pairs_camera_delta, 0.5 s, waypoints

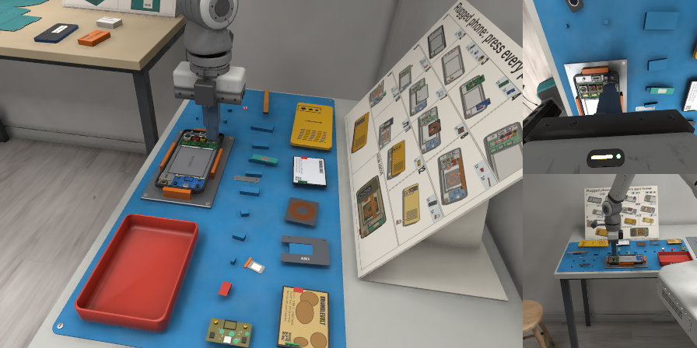R -90 -77 661, -5 77 63, 99 12 -6, 0. Camera 407, 5 -77 -64

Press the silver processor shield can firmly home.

position x=+0 y=+7 z=+5 rotation rx=+0.0 ry=+0.4 rz=+0.3 grip=+1
